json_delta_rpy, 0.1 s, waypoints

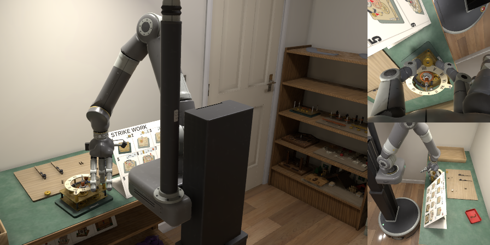R 436 116 121, -1 1 -100, -86 52 1, 34, tips 0 -30 176, 30 124 157, 0 27 178, -30 124 157. Base. Camera -746 699 842, 71 -61 -35, -65 -76 3

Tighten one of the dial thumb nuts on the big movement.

{"arm": {"position": {"x": 1.2, "y": -1.0, "z": -6.6}, "rotation": {"roll": 1.5, "pitch": 2.7, "yaw": 19.5}, "thumb": {"thumb_x": 0.0, "thumb_y": 0.7, "thumb_z": 0.0}, "index": {"index_x": 0.0, "index_y": -0.5, "index_z": 0.9}, "middle": {"middle_x": 0.0, "middle_y": 0.1, "middle_z": -0.1}, "ring": {"ring_x": 0.0, "ring_y": 1.4, "ring_z": -0.8}}, "base": {"forward": 0.0, "left": 0.0, "turn_left": 0.1}}
